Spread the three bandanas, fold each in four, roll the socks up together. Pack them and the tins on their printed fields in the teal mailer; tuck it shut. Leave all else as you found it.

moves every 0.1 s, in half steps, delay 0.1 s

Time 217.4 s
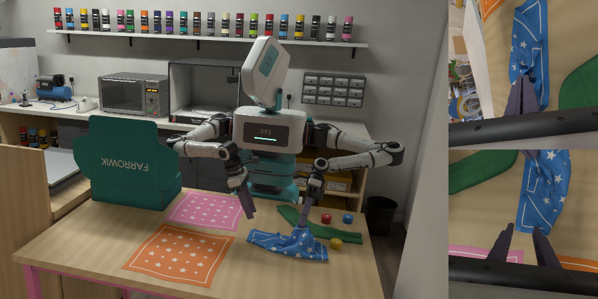C518 R535668559538592490473501404041e458620618 L580672547464565433511574566002e678614599

R506498505501500504500 L505528519507500500500
R505500504501498504500 L506528518507500500500
R504500502 L505520514506500498500
R504500502501500502500 L502514509
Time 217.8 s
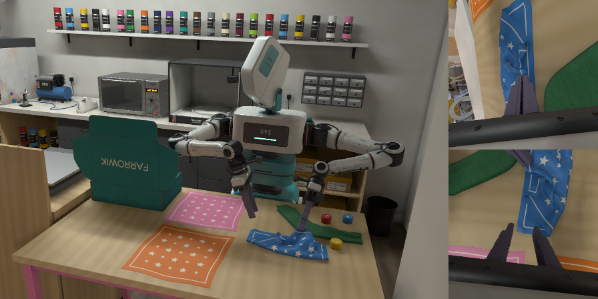C518 R537667560534593491474500404041e460619616 L581679551463568437511571569002e678615600

R501500502 L501508504
hold
L500500500
hold
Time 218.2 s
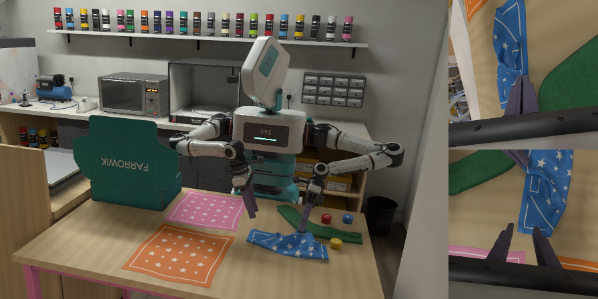C518 R537667560534594491474501404041e460619616 L581681553464569438512570571002e678615599

L499498498
L498492494503500500500
L497486490506500498500
L495476481509502496500
L492468473511500494500
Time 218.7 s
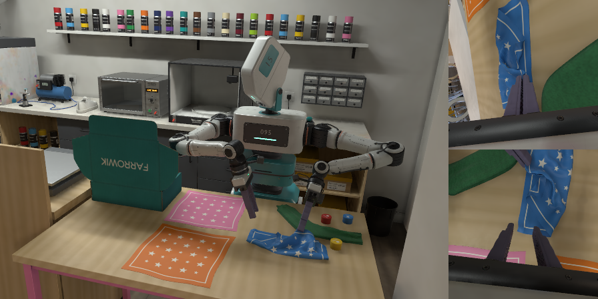C518 R537667560534594491474501404041e460619616 L581679551465571440513568573002e678614599

L490462467512500493500
L489458463513500490500
L490456460513500490500
L488460459514500489500
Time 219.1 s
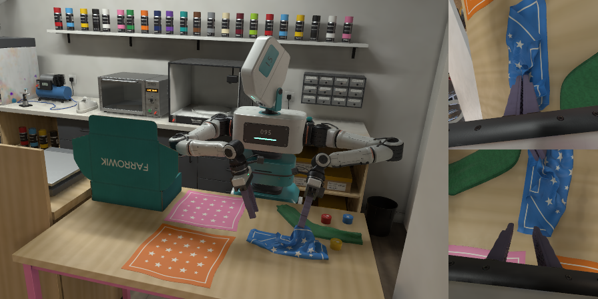C518 R537667560534594491474501404041e460619616 L579670543469579447517560578002e674608594

L488466454514498489500
L488472451511498489500e454466467
L487478450510498487500
L486480445510498487500
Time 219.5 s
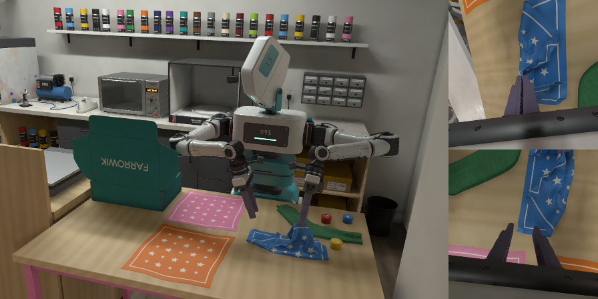C518 R537668560534594491474501404041e460619616 L576663533476586455521550584002e665601587

L486480443509498488500
L486482443509498488500
L487490444507498490500
L487498444506498491500
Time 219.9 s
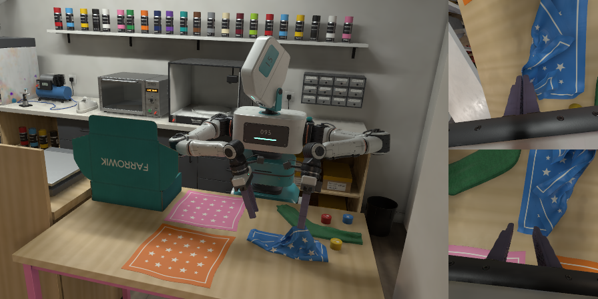C518 R537667560534594491474501404041e460619616 L572659521485591462524541588002e652597580

L487508444502498493500
L487518447499500496500
L486528445
L487534444496500501500
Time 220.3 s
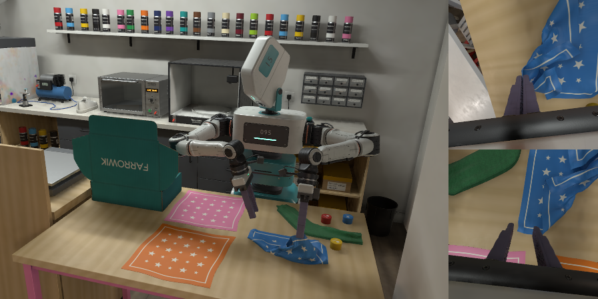C518 R537667560534594491474501404041e460619616 L570661509489592463525538589002e641597575

L487534444
L487532447496500501500
L488530454496500501500
L491528459496500501500
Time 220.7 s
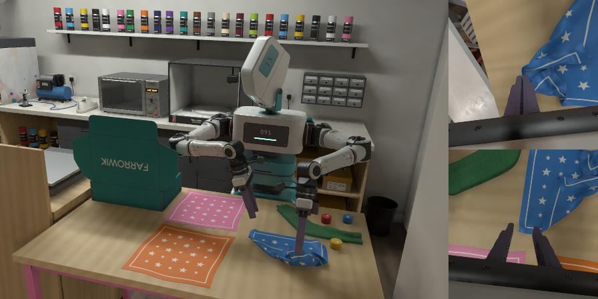C518 R537667560534594491474501404041e460619616 L567669497489592461525540588002e632602572

L493520468
L494512479
L496506491
hold
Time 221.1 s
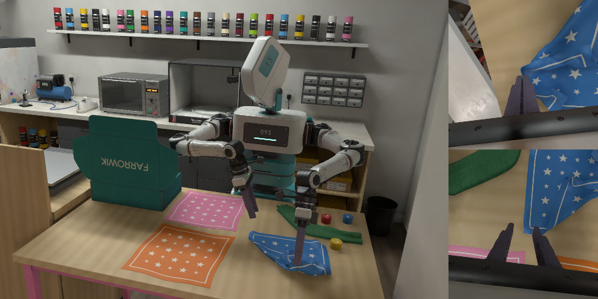C518 R537667560534594491474501404041e460619616 L565673491488591460525541588002e626606571

hold
hold
L500500500500500500528
hold
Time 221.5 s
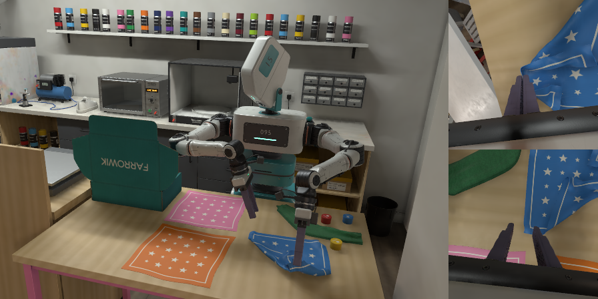C518 R537667560534594491474501404041e460619616 L565673491488591460525542587002e626606571

hold
hold
hold
hold
hold
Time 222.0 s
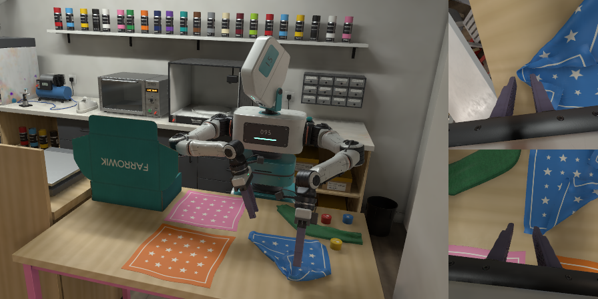C518 R537667560534594491474501404041e460619616 L565673491488591460525542587030e626606571

hold
hold
R502500499498504501500 L502494499500504497500
R502500499498510501496 L503486500500508497500
R502498499498516501500 L502476503501512494500
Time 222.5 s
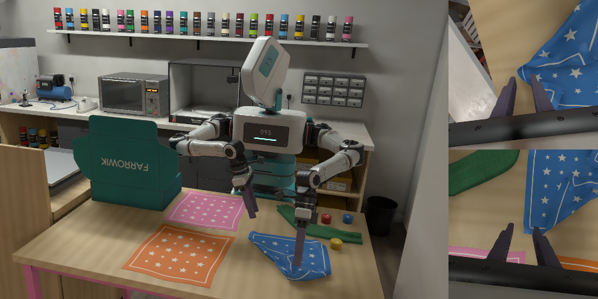C518 R538668560533594490471500404041e460619616 L565672490489591460527541587030e626606571

R502496496497520502494 L505472504503518490500
R502496496495526504500 L506468505504522489500
R502496496494530502495 L509464508503526488503
R502498496496530501500 L511466511503528488500
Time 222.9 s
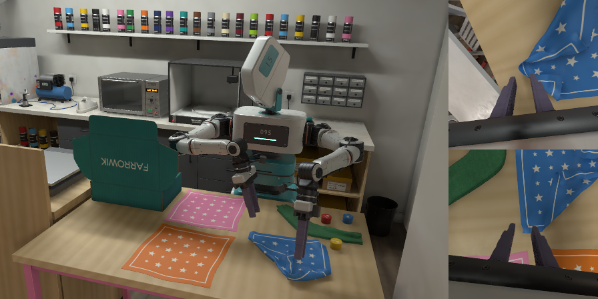C518 R538667560529594482455497411033e460617616 L566665492489593464542537583030e625603571

R502500496496530501500 L512472516503528488500
R503500498496530501500 L517482522500528487500
R503500500494530499500 L520492530499528488500
R503502500496528498500 L525500536500528490500
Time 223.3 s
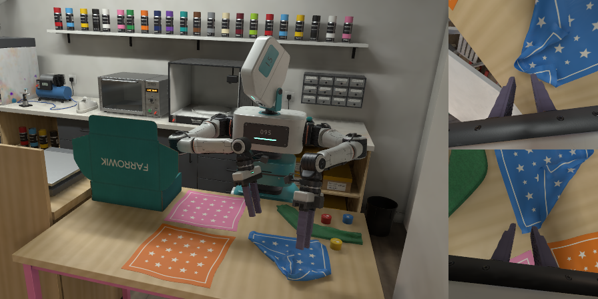C518 R538667559523593473436494424033e460616616 L570660496491594467563532571033e628600572

R502504499495528496500 L523504540500528490500
R503504500495528496500 L524508542499530488500e544490512
R503504500495528496500 L526510543499530488500
R503504500496530495500 L526510543498530491500
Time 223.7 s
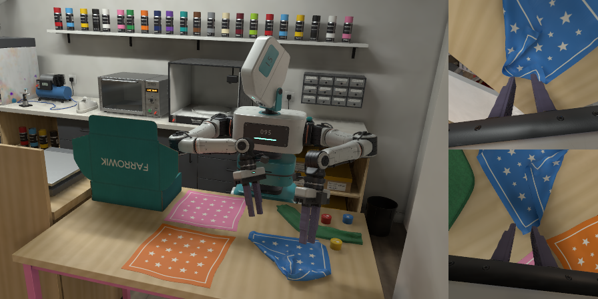C518 R539667559519592464421493440033e460617616 L575661505491594468579526555033e638598574

R503504500496530495500 L527510542500530490500
R503502500495528496500 L526510543500530490500
R501502502495528496500 L526510543500530490500
R500504500496528498500 L526510543499528488500
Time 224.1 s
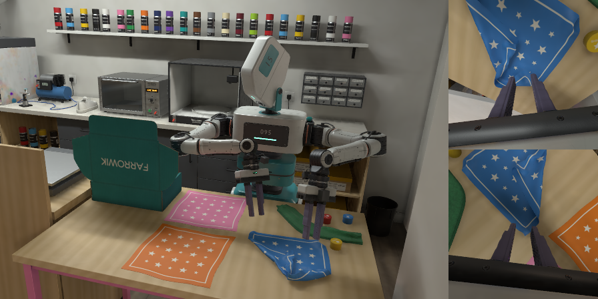C518 R540668559513590457409494459033e461618615 L581663514490594468592521534033e648598578

R500504500496528498500 L524510542499528488500
R501504502495528496500 L524508542500528490500
R501504502495530496500 L526508543500530490500
R501502502495530496500e516498491 L526510543498530491500
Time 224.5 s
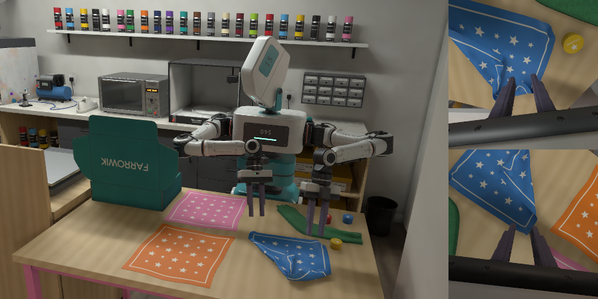C518 R540669559505588452402495480033e464619613 L586665524491595469598514513033e657599582

R501502502495528496500 L526510543498530491500
R500502500495528496500 L524508542499528488500
R501504502495526496500 L523508540499528488500
R500504503498524497500 L524510537500526490500e527498522
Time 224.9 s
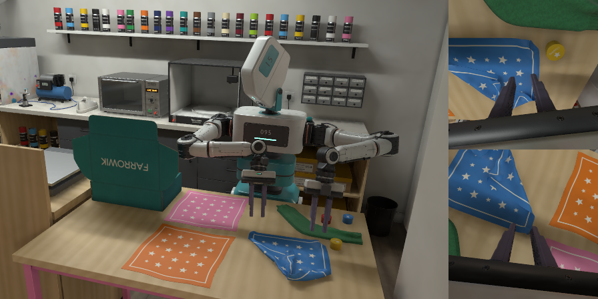C518 R540669559497586449400498502033e469619611 L592667533491595469599506490033e664600587

R501502502498522497500 L522508531500522493500
R500502500496516498500 L515504523501516494500
R498502501497512500500 L511504517501510494500
L504502509500506497500
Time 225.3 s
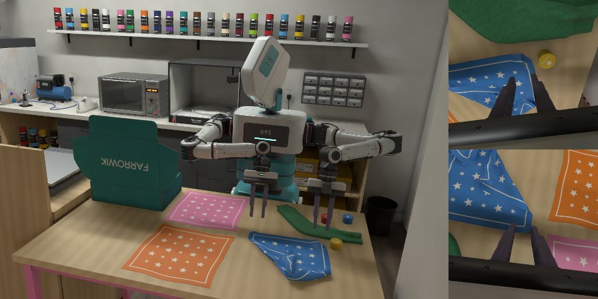C518 R540670560491585447401500517033e472620610 L596669539492595470597501475033e670601591

hold
hold
hold
R500504497 L500506500
R502510493 L500512503
